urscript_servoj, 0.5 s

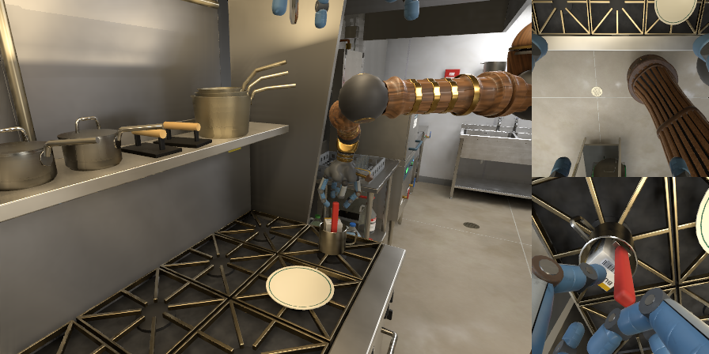R joints 1 92 111 118 105 68 71, 388 -668 1154, 5 -9 -99, 97 -24 7, 51, tips 0 -35 179, -25 0 125, 0 36 180, -80 0 179. L joints -1 124 -85 53 -64 113 -29, 669 -121 1731, 0 0 -100, 0 -100 0, 195, tips 0 110 179, 110 0 179, 0 -110 179, -110 0 179. Torso joints 607. Camera 917 374 1629, -22 -93 -31, -97 23 0
servoj([0.0136, 1.5990, 1.9430, 2.0668, 1.8334, 1.1849, 1.2461]) # right
rq_move(189) # right
set_thumb([0.000, -0.035, 0.179]) # right
set_index([-0.025, 0.000, 0.125]) # right
set_middle([0.000, 0.036, 0.180]) # right
set_ring([-0.080, 0.000, 0.179]) # right
servoj([-0.0236, 2.1612, -1.4783, 0.9252, -1.1248, 1.9772, -0.4993]) # left
rq_move(0) # left
set_thumb([0.000, 0.110, 0.179]) # left
set_index([0.110, 0.000, 0.179]) # left
set_middle([0.000, -0.110, 0.179]) # left
set_ring([-0.110, 0.000, 0.179]) # left
set_torso([0.607])

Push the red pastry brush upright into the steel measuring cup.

servoj([-0.0429, 1.7020, 1.8089, 2.1366, 1.6858, 1.2515, 1.2762]) # right
set_thumb([0.000, -0.034, 0.178]) # right
set_middle([0.000, 0.035, 0.179]) # right
servoj([-0.0223, 2.1607, -1.4779, 0.9276, -1.1245, 1.9761, -0.4984]) # left
